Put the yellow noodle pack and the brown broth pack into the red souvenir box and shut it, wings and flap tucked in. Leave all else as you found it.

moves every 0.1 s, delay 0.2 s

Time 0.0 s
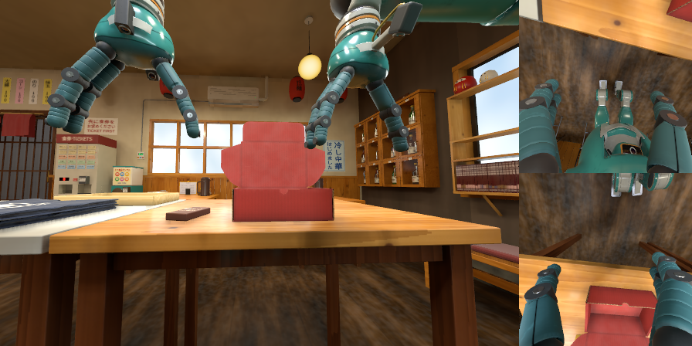C496 R533484311499600501403499478126t500425646i512574647m488574647e605440296 L456480307501600500597499522126t500575645i512426647m488426647e390436273 E487496

hold
R500498500 L500498500
R500494500e500501503 L500494500e500502504
R500488499e499498505 L500488499e500501506
R500483500e499493505 L500483500e501496505
R500478500501500500500e498490504 L500478500501500500500e502492504
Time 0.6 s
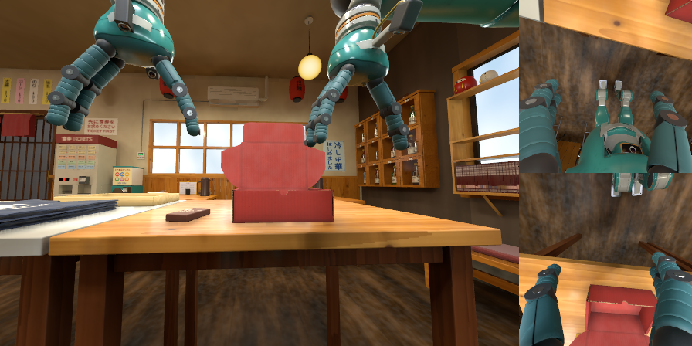C496 R533483311499600501403499478126t500425646i512574647m488574647e605442297 L456479306501600500598499522126t500575645i512426647m488426647e390438273 E487496

R500476500e498489504 L500475500e503489503
R500476500e498486503 L500476500e503487502
R500478500e498484501 L501479500e503485501
R500481500e499485500 L500481499e502485500
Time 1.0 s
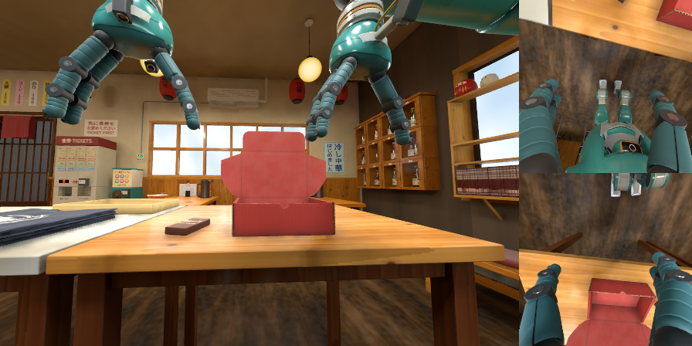C496 R533481310499600502403499478126t500425646i512574647m488574647e605446298 L456477306501600501598499522126t500575645i512426647m488426647e391443274 E487496

R500482499e500485500 L500482499e502485499
R500480499e499484499 L500480500e502483499
R500480500e499484499 L500480500e503483499
R500483500e500485499 L500482499501500501500e502484498
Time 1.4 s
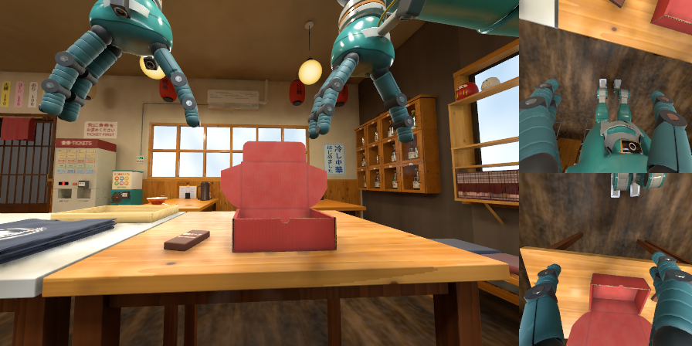C496 R534481309499600502403499478126t500425646i512574647m488574647e604447297 L456477304501600501598499522126t500575645i512426647m488426647e392444273 E487496

R500483500501500500500e500484498 L500482500e502484498
R500482499e500483498 L500481500e502483497
R500479499e500481497 L500479499e502481496
R500479500e500480496 L500480499e502480495
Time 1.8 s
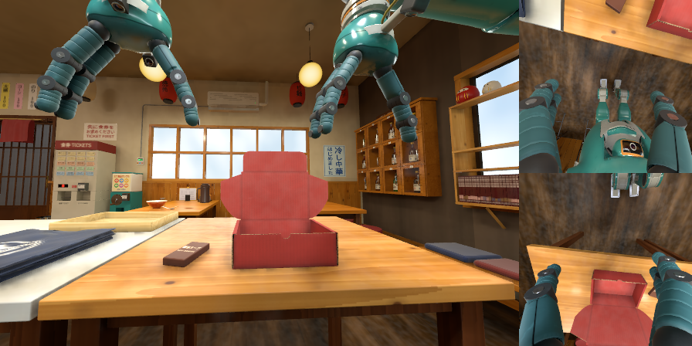C496 R534481308499600502403500478126t500425646i512574647m488574647e604449295 L456477303500600502598499522126t500575645i512426647m488426647e393445271 E487496

R500480500e500481496 L500481500e502481494
R500481499e501481495 L500480500e502480494
R501480499e500481494 L501479499e503480492
R501482500e500482494 L501482499e504480492
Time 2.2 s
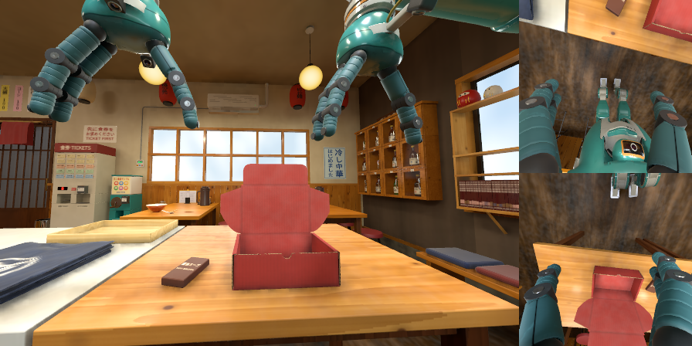C496 R534482306499600502403500478126t500425646i512574647m488574647e604451293 L457478302500600502598499522126t500575645i512426647m488426647e395448268 E487496

R500483500e499484494 L500484500e504482491
R500483500e498484493 L499484501e505482489
R500485501e498484491 L500485501e507481487
R500492502499500500500e497490492 L500492501499500500500e507487488
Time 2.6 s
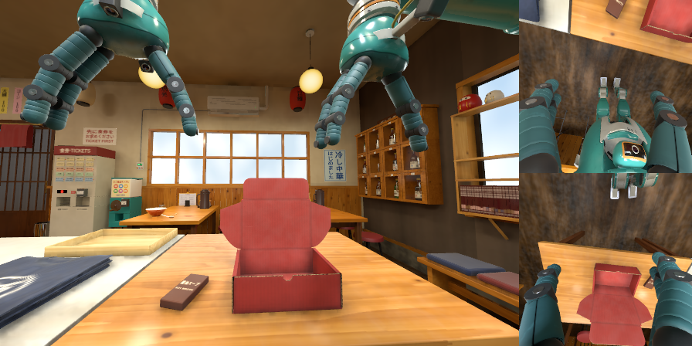C496 R535485305499600502403500478126t500425646i512574647m488574647e604453289 L457481301500600501598500522126t500575645i512426647m488426647e397449264 E487496

R500499502e497500497 L499499502498500499500e505497494
R499503502499500500500e497506502 L499504503e502504500
R499503502
R500498500500500500500
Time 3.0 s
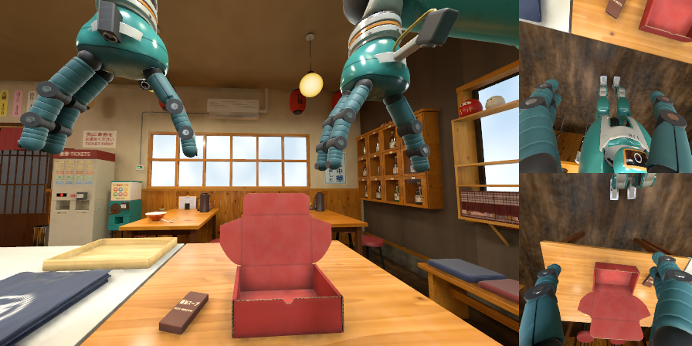C496 R534493305499600501403499477126t500425646i512574647m488574647e603460286 L457489301501600500598499522126t500575645i512426647m488426647e400455258 E487496

hold
hold
E500518
hold
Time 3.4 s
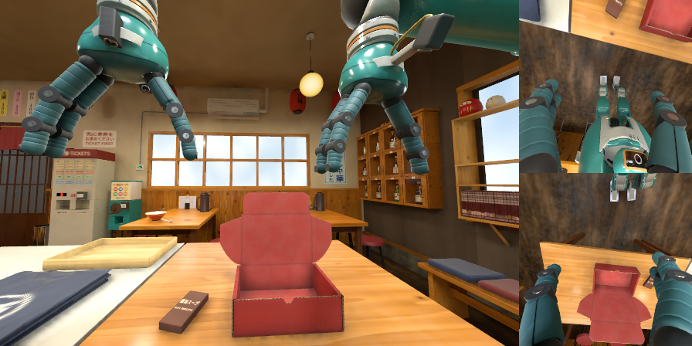C496 R534493306499600500403499477126t500425646i512574647m488574647e602461286 L457489301501600500598499522126t500575645i512426647m488426647e400456259 E487496

hold
L500499500
hold
R500499500
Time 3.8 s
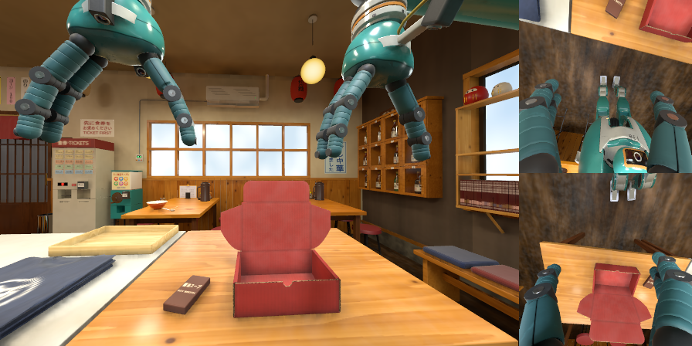C500 R534492305499600500403499477126t500425646i512574647m488574647e602460286 L457488300501600500598499522126t500575645i512426647m488426647e400454258 E487500

E501506
E504527
E509558
E514585
E516596
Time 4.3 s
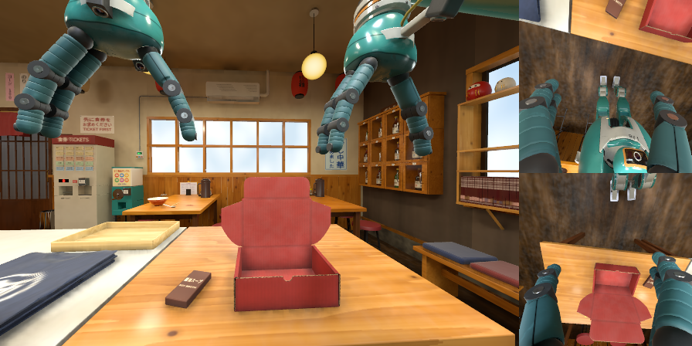C501 R535491305499600500402499478126t500425646i512574647m488574647e603459285 L457487301501600500598499522126t500575645i512426647m488426647e400453259 E487502

E514585
E509555
hold
hold
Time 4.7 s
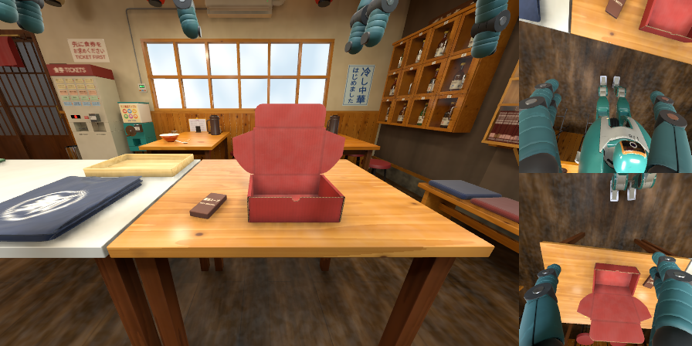C520 R539483302499600500401499483126t500425646i512574647m488574647e606451278 L461479302501600500599499516126t500575645i512426647m488426647e402446263 E490520

hold
hold
hold
hold
hold
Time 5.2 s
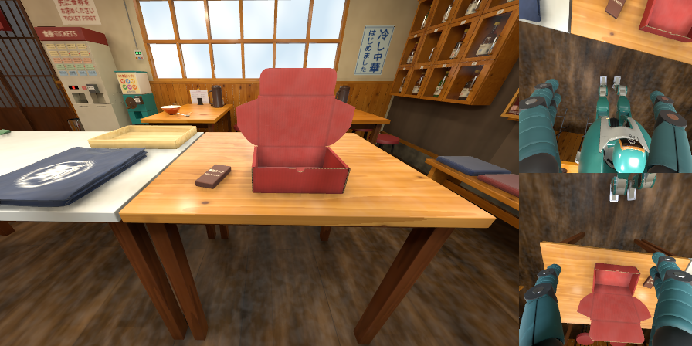C528 R541480301499600500401499485126t500425646i512574647m488574647e607448276 L463476303501600500599499514126t500575645i512426647m488426647e402442265 E491529

B505497502
B515491506
B526485510
B536479514
B544475517
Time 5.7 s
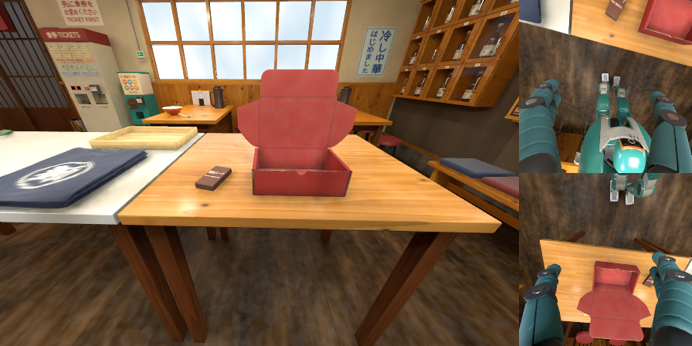C528 R541479301499600501401500485126t500425646i512574647m488574647e607448278 L463475303501600500599499514126t500575645i512426647m488426647e403442267 E491529

B550472520
B554469521
B555468522
B555469522
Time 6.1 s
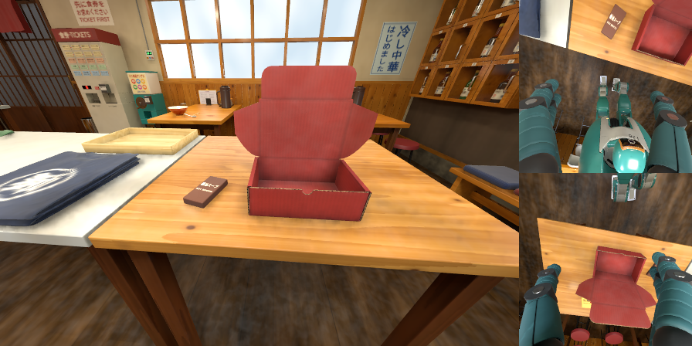C528 R541479301499600501401499485126t500425646i512574647m488574647e606448273 L463476303501600500599499514126t500575645i512426647m488426647e402442263 E491529

B553470521
B549472519
B542476517
B534481514
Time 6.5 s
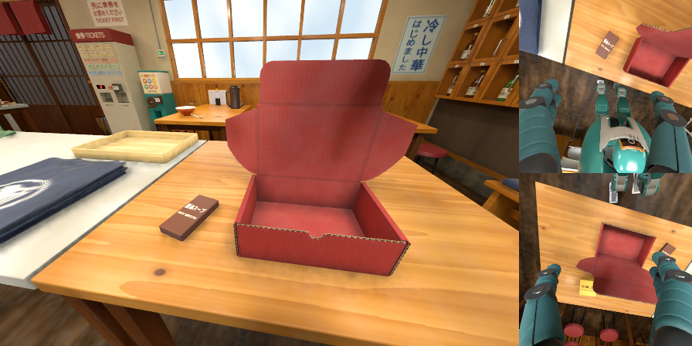C528 R541480301499600500401499485126t500425646i512574647m488574647e606448272 L463476303501600500599499514126t500575645i512426647m488426647e402442263 E491529

B524486510
B514492506
hold
hold
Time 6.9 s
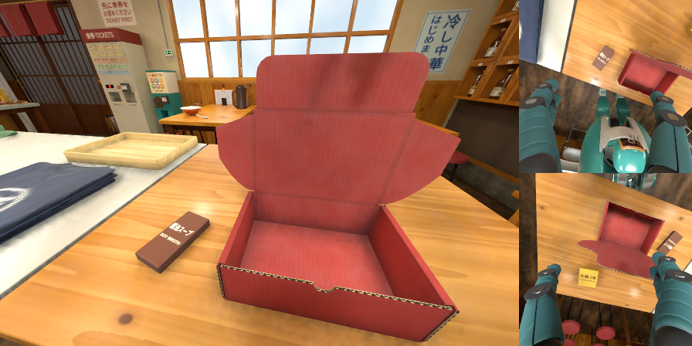C528 R541480301499600500401499485126t500425646i512574647m488574647e607448276 L463476303501600500599499514126t500575645i512426647m488426647e402442265 E491529

hold
hold
hold
hold
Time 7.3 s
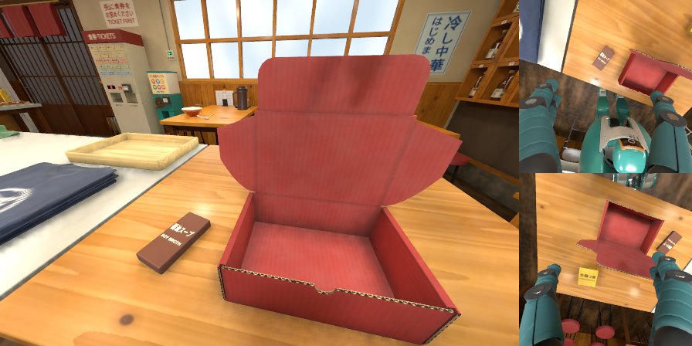C528 R541479301499600501401499485126t500425646i512574647m488574647e607448277 L463476303501600500599499514126t500575645i512426647m488426647e403442266 E491529

hold
hold
R504504512e501495497 L499508500t500493500i500507500m500507500e497499498
R509508525501501500500e502491495 L499518501500502500500t500488500i500512500m500512500e494497496
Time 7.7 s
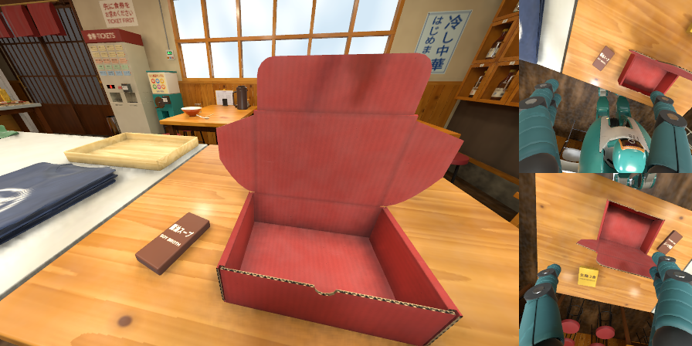C528 R541479301499600500401499485126t500425646i512574647m488574647e607448276 L463476303501600500599499514126t500575645i512426647m488426647e402442265 E491529

R512513534502503500500e502494497 L498526501500505500500t500489500i500511500m500511500e493497495
R513517537504504499500e500502501 L498531500500508500500t500491500i500511500m500511500e493503497
R513522538505504499500e500509503 L497535501500511500500t500493500i500511500m500511500e493512499
R513528538506505499500 L497539501500513500500t500494500i500511500m500511500
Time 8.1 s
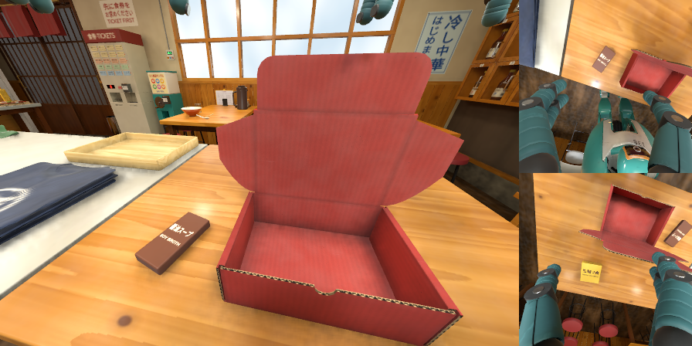C528 R544484313499600502401500488126t500425646i512574647m488574647e607446275 L462484303501600500600499509108t500563646i512438647m488438647e400441264 E491529

R513535536507506499500 L497540501500515500500t500494500i500504500m500504500
R512539533507506500500 L497541501500516500500t500494500i500504500m500504500
R511540531507506500500 L497540501500516500500t500499500i500502500m500502500
R511541530508506500500 L497539501500516500500t500492501i500511500m500511500
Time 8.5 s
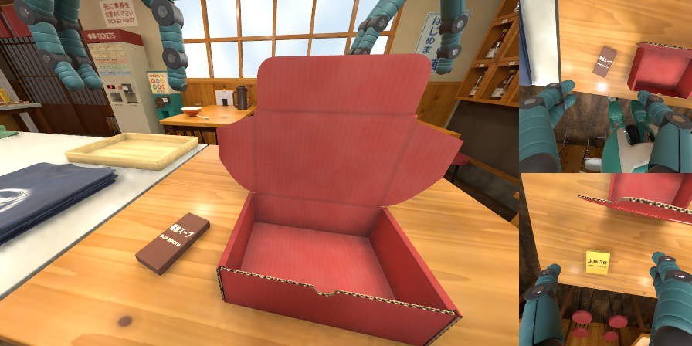C528 R550497329501599511400502496126t500425646i512574647m488574647e607451277 L461501303501600500599499489090t500555646i512448647m488448647e398449264 E491529

R511542529507506500500 L496540501500515500500t500497500i500501500m500501500
R511542529507506500500 L496540501500514500500t500496500i500502500m500502500
R510542528506505500500 L497540501501513500500t500500499i500496500m500496500
R509542527505504500500 L498539501501511500500
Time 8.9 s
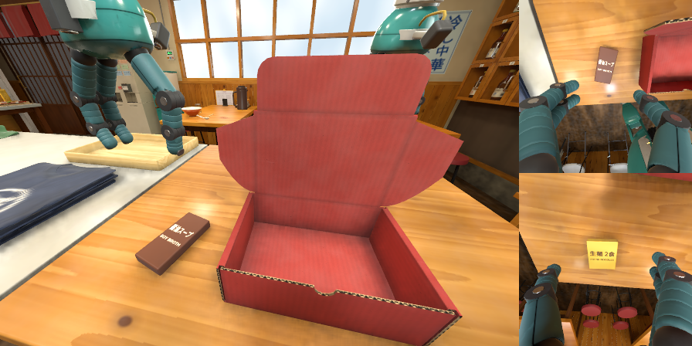C528 R555515343502598520400501506126t500425646i512574647m488574647e608460278 L459519304500600499594500466079t500550646i512454647m488454647e396459265 E491529

R508541525504503500500 L498537501500506500500
R508540523504502500500 L498533501500502500500
R506535518 L498528500
R503528513 L500520500
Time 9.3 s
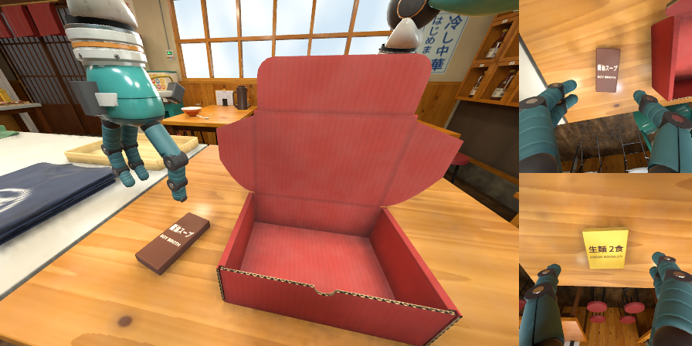C528 R559533354504596526401501511126t500425646i512574647m488574647e605469281 L458536305500600500589500454082t500550646i512451647m488451647e395468266 E491529

R501516507 L500511499
R501506502
hold
L500500500
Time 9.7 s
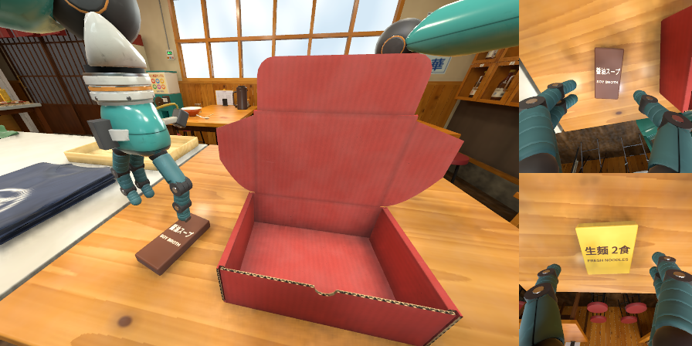C528 R560542359504596528401500512126t500425646i512574647m488574647e602476283 L458543304500600500589500454082t500550646i512451647m488451647e395473265 E491529

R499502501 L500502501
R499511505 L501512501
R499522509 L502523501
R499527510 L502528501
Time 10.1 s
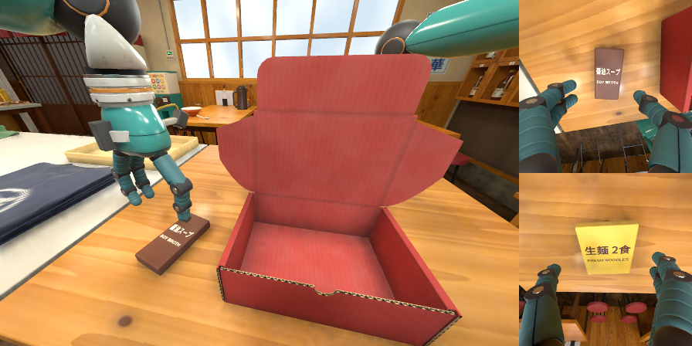C528 R560543360504596528401500512126t500425646i512574647m488574647e601476283 L458544305500600500589500454082t500550646i512451647m488451647e395473266 E491529

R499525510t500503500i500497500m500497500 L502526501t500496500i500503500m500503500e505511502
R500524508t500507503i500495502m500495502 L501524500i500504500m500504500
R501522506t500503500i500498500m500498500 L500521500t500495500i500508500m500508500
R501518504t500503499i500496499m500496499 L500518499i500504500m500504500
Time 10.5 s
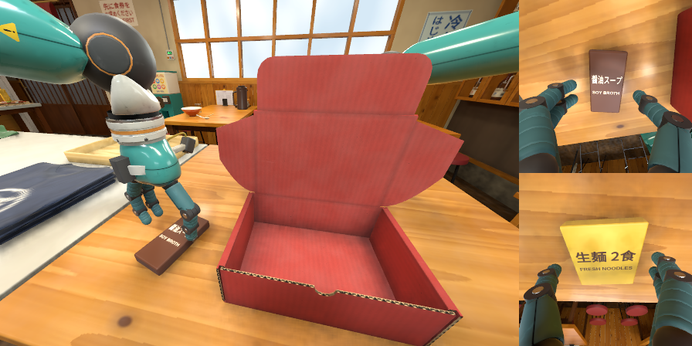C528 R560553364504596527401500512126t500426646i512573647m488573647e597482285 L459554305500600500589500454081t500549646i512451647m488451647e397479266 E491529

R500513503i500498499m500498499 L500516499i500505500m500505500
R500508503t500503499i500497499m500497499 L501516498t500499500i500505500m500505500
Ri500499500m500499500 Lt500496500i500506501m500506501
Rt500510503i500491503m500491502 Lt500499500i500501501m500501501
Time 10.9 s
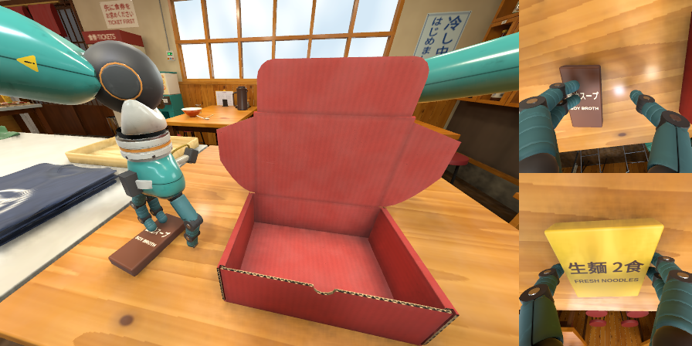C528 R560561366503596528401500512119t500431646i512568647m488568647e593487287 L459559306498600502589503455072t500545646i512456646m488455645e399481267 E491529

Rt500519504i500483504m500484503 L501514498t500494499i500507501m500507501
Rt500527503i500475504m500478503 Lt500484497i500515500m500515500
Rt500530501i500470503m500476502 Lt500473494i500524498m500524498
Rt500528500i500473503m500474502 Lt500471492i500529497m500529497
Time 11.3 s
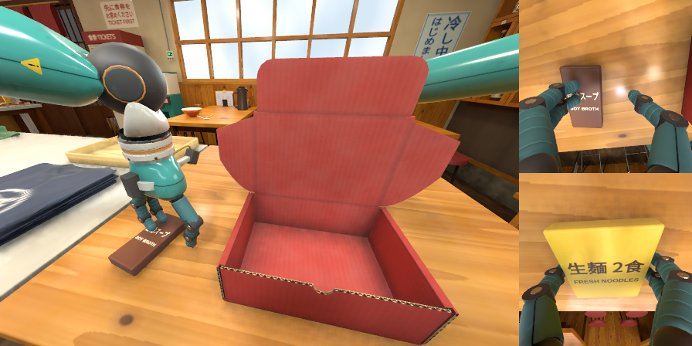C528 R560561366502596528401498512107t500439648i512566647m488562648e593487287 L459559306496600503589505455067t500540645i512456645m488456645e399481268 E491529

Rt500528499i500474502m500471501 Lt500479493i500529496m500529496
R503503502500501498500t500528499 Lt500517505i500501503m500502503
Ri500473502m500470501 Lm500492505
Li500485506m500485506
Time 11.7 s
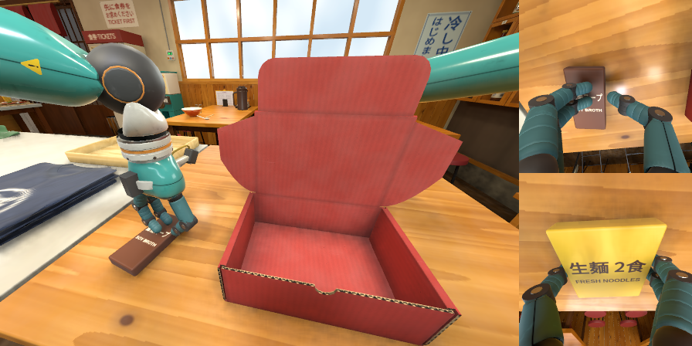C528 R559561366501596528401498511104t500442648i512563647m488563648e593487286 L458560307497600503589504454015t500510638i512478642m488478642e399481267 E491529

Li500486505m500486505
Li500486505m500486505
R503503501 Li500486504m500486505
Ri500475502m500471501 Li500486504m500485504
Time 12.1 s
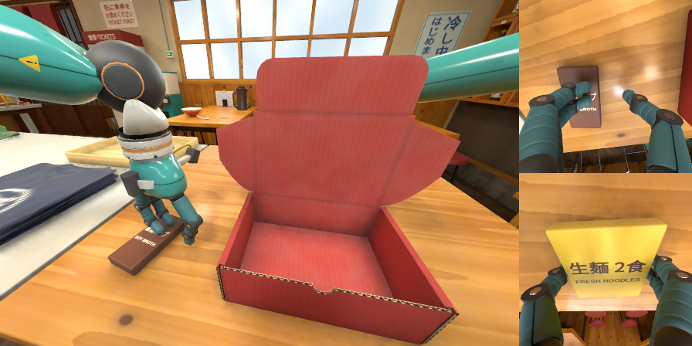C528 R559561367501596528401498512104t500442648i512563647m488563648e593487287 L460559306498600502589503454045t500534645i512472645m488472644e399481268 E491529

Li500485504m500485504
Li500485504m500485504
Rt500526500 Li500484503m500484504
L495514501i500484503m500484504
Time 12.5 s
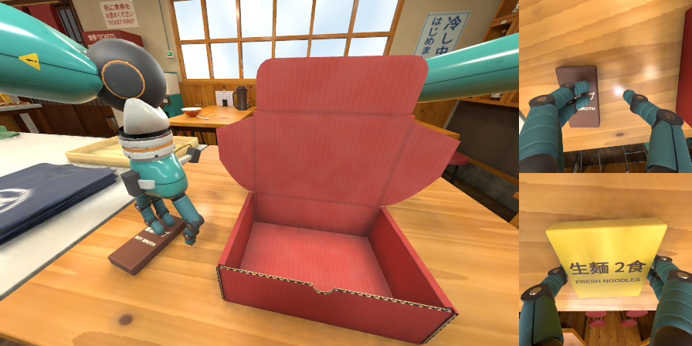C528 R559561367502596528401498512104t500442648i512563647m488563648e593487287 L460559306498600502589502454048t500534645i512470646m488470646e399481268 E491529

L494504501i500484503m500483503
L493492501t500503500i500481502m500480502
Rt500525500i500477502m500473501 L492485501498499498500t500512500i500476498m500473499
L491479500499498498500t500515500i500488497m500487497
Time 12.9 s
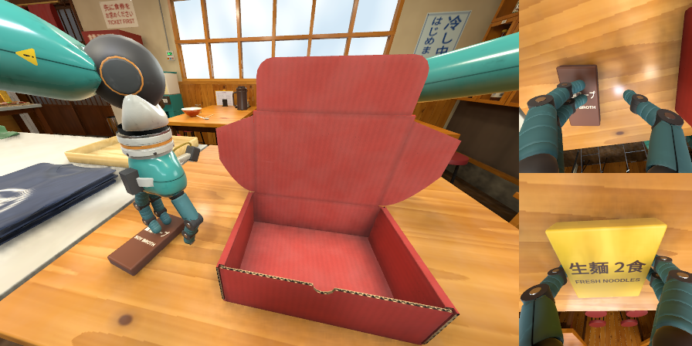C528 R559561367501596528401498512104t500442647i512563647m488562648e593487287 L460558305498600502589502454053t500534645i512463648m488465648e399481268 E491529

Rt500525500i500479502m500475501 L486484499500496499500i500499498m500499498
Rt500524500i500480502 L480490499500495500500i500506499m500507499
Rt500523501i500481502m500476502 L480497498499496500500i500506500
Rt500522501m500477502 L483501498499497500500
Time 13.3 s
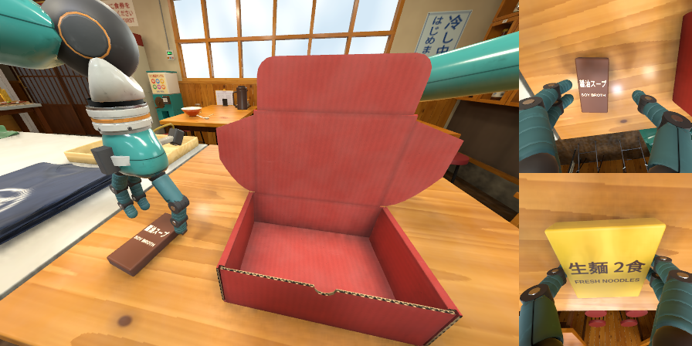C528 R560561366502596528401498512104t500441647i512562647m488562647e593487286 L454550305500600501591501458085t500549645i512446647m488446647e394476265 E491529

Rt500521501i500482502m500478502 L490502499
Ri500483502 Lm500501500
Rt500520501
Rm500479502
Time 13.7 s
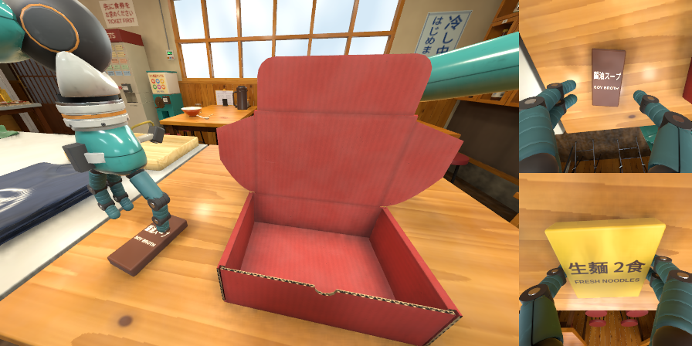C528 R560561366502596528401499512104t500441647i512562647m488562647e593487286 L448549304500600500592500461082t500550645i512451647m488450647e389475261 E491529

Ri500483502
hold
L500503500
L501504500
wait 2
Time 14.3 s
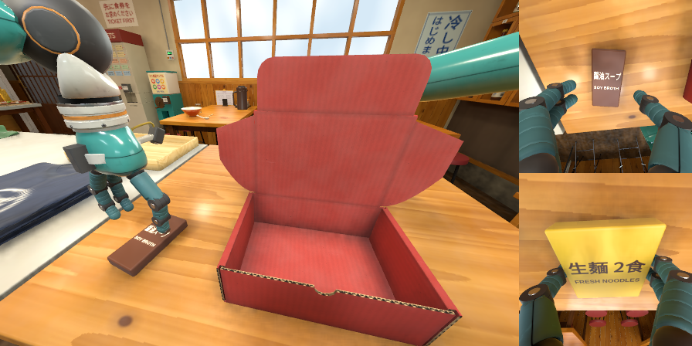C528 R560561366502596528401499512104t500441647i512563647m488562647e593487286 L448550304500600500592500461082t500550645i512451647m488451647e389475261 E491529

L500501500
hold
L500506500
Rt500519501i500484502 L500517501
L500523501i500501500
L500522501500501500500t500492500i500507500m500507500
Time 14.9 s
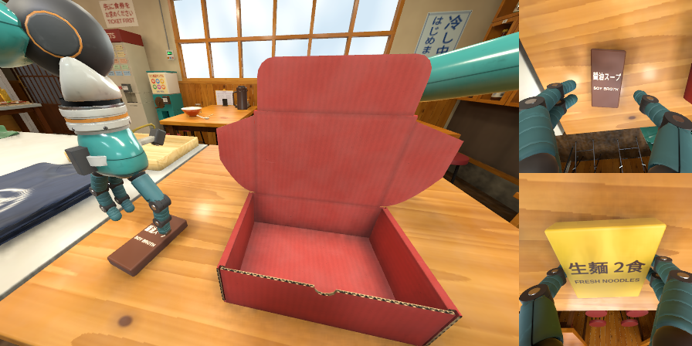C528 R560561366502596528401498512104t500441647i512563647m488562647e593487286 L448551304500600500592500461082t500550645i512451647m488451647e390476261 E491529

L500519501t500497500i500503500m500503500
L500516500t500492500i500505500m500505500
L500510500t500499500i500505500m500505500
hold
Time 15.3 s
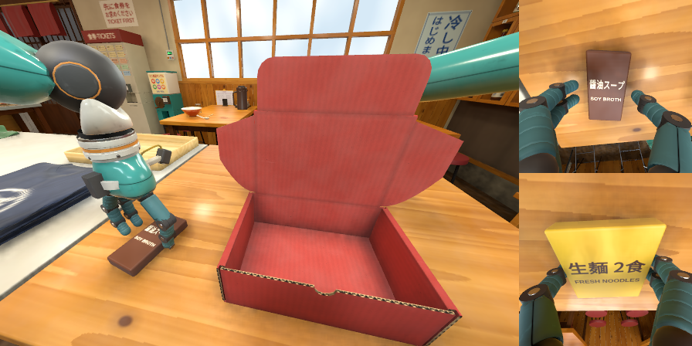C528 R560561366502596528401498512105t500441647i512563647m488562647e593487286 L448560305500600500592500460074t500546645i512455647m488454647e391481262 E491529

Rt500518501i500485502 Lt500497500i500505500m500505500
L500501500t500491500i500506500m500506500
Rm500480502 Lt500480497i500513498m500513498
Lt500470492i500522495m500522495
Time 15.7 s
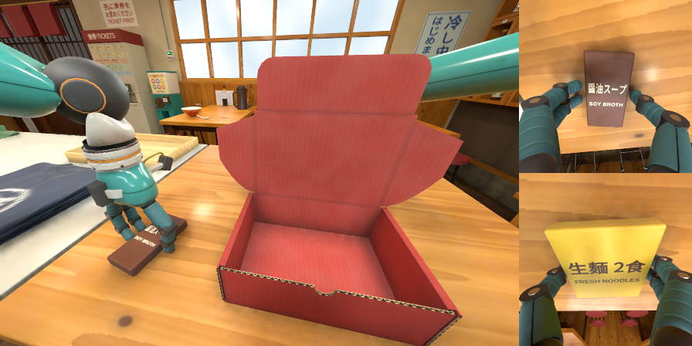C528 R560561366502596528401498512105t500441647i512563647m488562647e593487286 L448563305500600500592500460067t500543645i512459647m488459647e391482262 E491529

Lt500471491i500522495m500522495
Lt500476493i500520496m500520496
Lt500483496i500515498m500514498
Lt500489498i500510499m500509499
Li500509499
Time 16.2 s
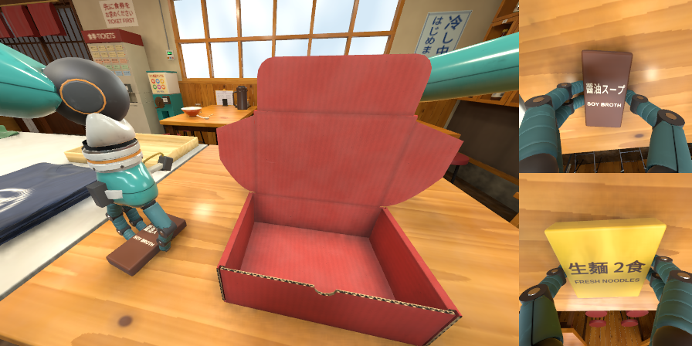C528 R560561366502596528401498512105t500440647i512563647m488562647e593487286 L448563305500600500592500460053t500535645i512465646m488465646e391482262 E491529

Lt500490499m500509499
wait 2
R502493498 L499486499
R504483495 L497471498500502500500
R505472493500499499500e514480496 L495464497500512500500m500508499
R506469488500497500500t500518501i500487502 L493467494500523500500
R509470482500495500500 L493473494499530500500i500508499
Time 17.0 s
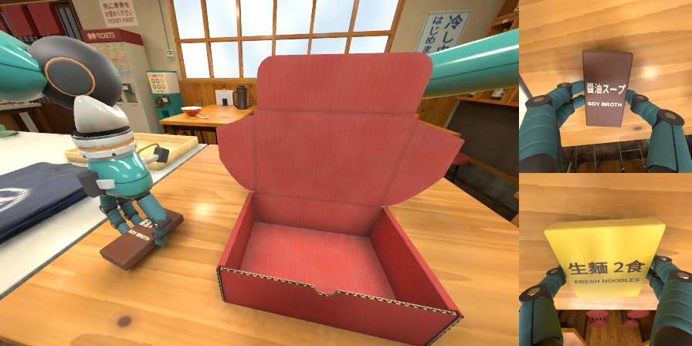C528 R561558365503596528401499512105t500440647i512562647m488562647e595485285 L447556304500600500591500459053t500535645i512465646m488465646e389479261 E491529

R512469480500493501500 L493478495499532500500
R515470477499492501500 L493481495499533500500
R515473474500491501500 L492482494500533500500
R514476475500492501500 L491481494500532500500
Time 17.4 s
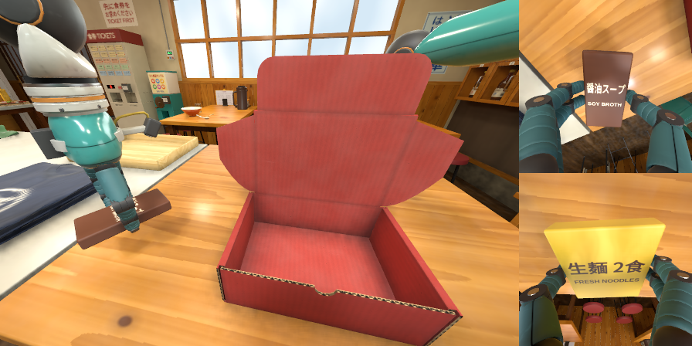C528 R565545358501596528400499505105t500440647i512562647m488561647e606476280 L444544302500600500568500426053t500535645i512465646m488465646e386471258 E491529

R514479477500493501500 L491480494500531500500e492485492
R511482481499494500500 L491480494499525500500t500490498m500507499e493485492
R509486484499496500500 L492483495499518500500
R505490491 L495489498500510500500
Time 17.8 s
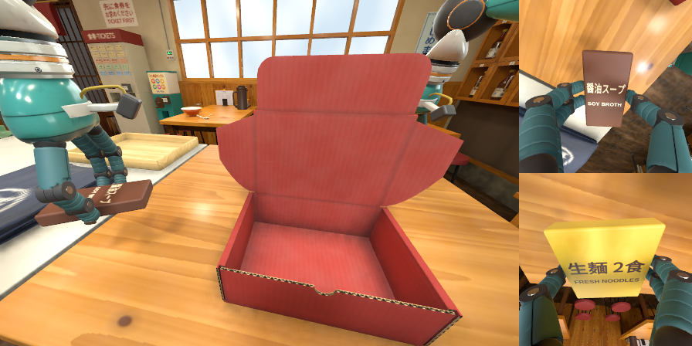C528 R571534348496596529400498493105t500440647i512562647m488561648e617468270 L441535300500600501525501403053t500535645i512465646m488465646e382465254 E491528

L498497499
R500500500
hold
hold
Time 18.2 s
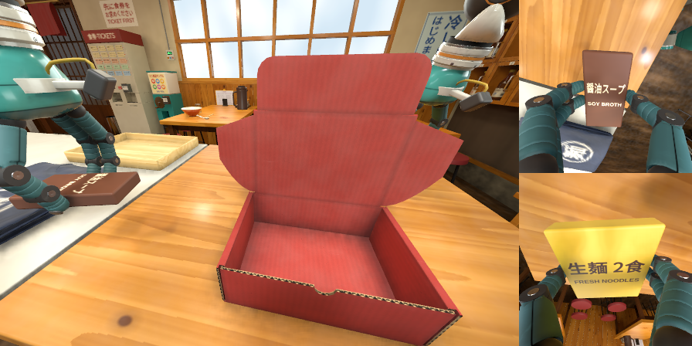C528 R573530343495596528401498490105t500440647i512562647m488561648e621465267 L438530298501600501508501400053t500535645i512465646m488465646e380462252 E491529

hold
L500499500
L500499500
hold
hold
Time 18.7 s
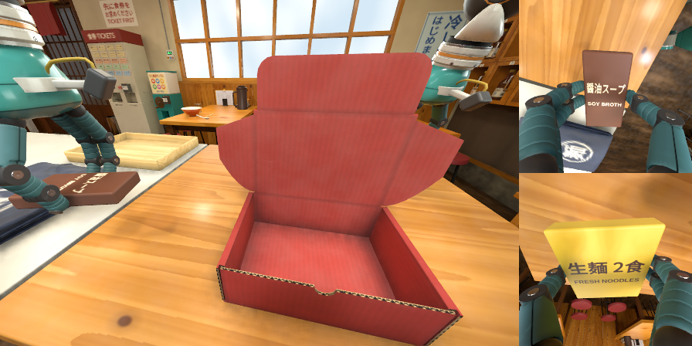C528 R573530343495596528401498490105t500440647i512562647m488561648e620465267 L438530298500600501508501400053t500535645i512465646m488465646e380462252 E491529

B497501495
Ri500489502 B491505482
B483509465
B475513450
B470516441
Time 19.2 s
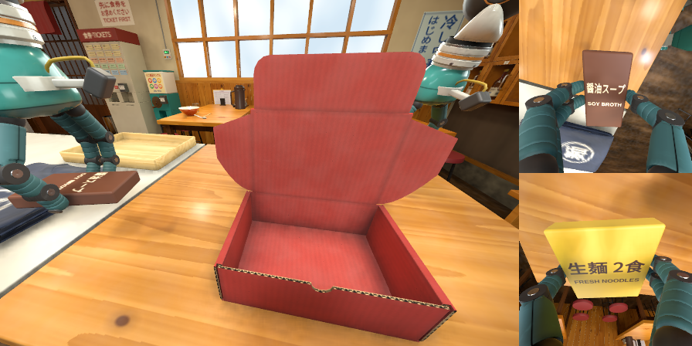C528 R573530343495596528401498490105t500440647i512562647m488561648e620465266 L438530298500600500508500400053t500535645i512465646m488465646e380462251 E491529

L500499498 B469517439
Rt500520501i500488501m500480502 B472515444
B478512455
B486508470
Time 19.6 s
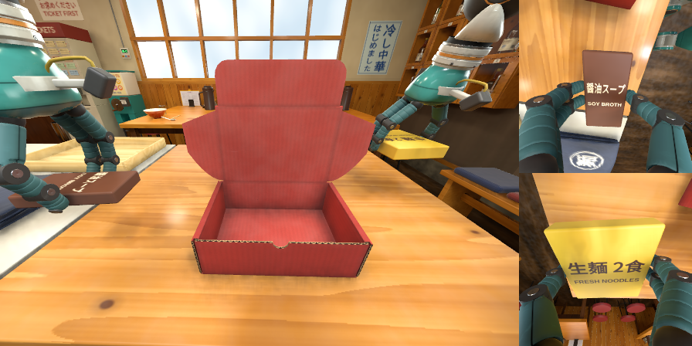C528 R574530343495596528401498490105t500440647i512562647m488561648e620465267 L438530298500600501508501400053t500535645i512465646m488465646e380462252 E491529

B494503488
Rt500519502
hold
Rt500518502i500489502m500481502
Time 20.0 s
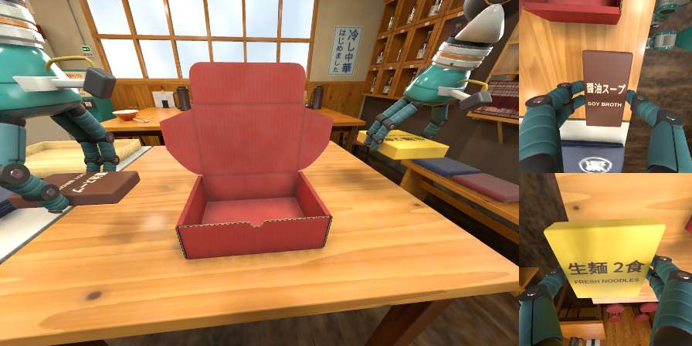C528 R574530343495596528401498490104t500440647i512562647m488561648e621466267 L438530298500600501508501400053t500535645i512465646m488465646e380462252 E491529

hold
hold
hold
Rt500520501i500488502m500480502
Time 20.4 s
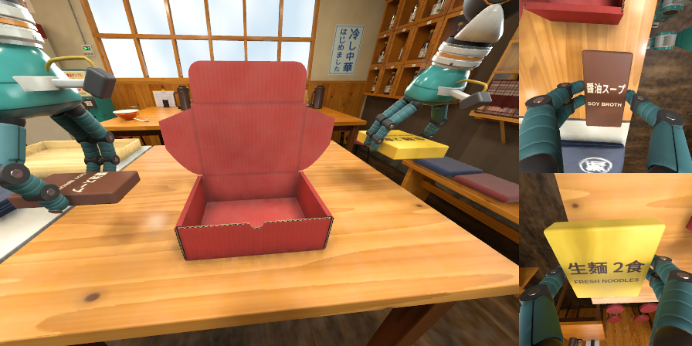C528 R573530343495596528401498490105t500440647i512562647m488561648e620465267 L438530298500600501508501400053t500535645i512465646m488465646e380462252 E491529

hold
hold
R491499485
R481499469
R471499456
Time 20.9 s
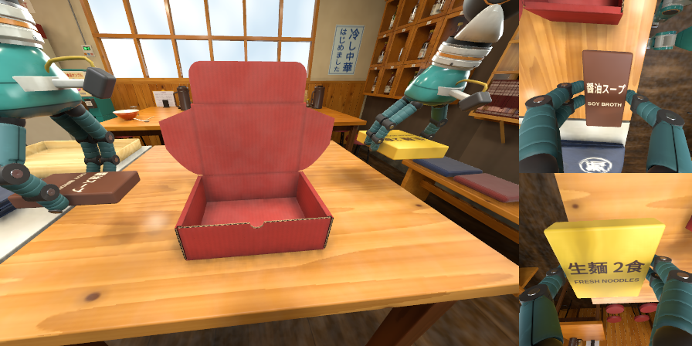C528 R573530343495596528401498490105t500440647i512562647m488561648e620465267 L438530298500600501508501400053t500535645i512465646m488465646e380462252 E491529

R464500451
R454501455
R446501465
R438501479500500500500e468514535
